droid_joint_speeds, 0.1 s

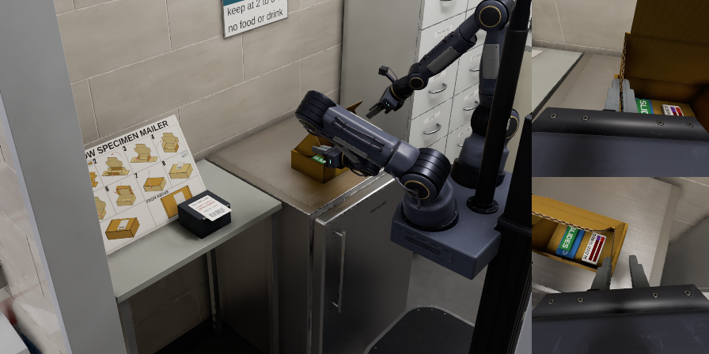R joints -67 24 -59 130 -18 -2 7, 463 -132 180, 66 11 -74, 31 -94 13, 26. L joints 10 62 24 131 7 -93 -39, 516 98 114, 99 -2 -16, -2 -100 3, 2. Torso joints 550. Base. Camera -597 1487 1122, 59 -61 -53, -73 -69 -2

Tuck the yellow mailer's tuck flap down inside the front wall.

[1.00, -0.60, 1.09, -0.35, -0.30, 0.88, -0.68, 0.51, 0.00, 0.00, 0.00, 0.00, 0.00, 0.00, 0.00, 0.97, 0.000, 0.000, 0.000, 0.00]
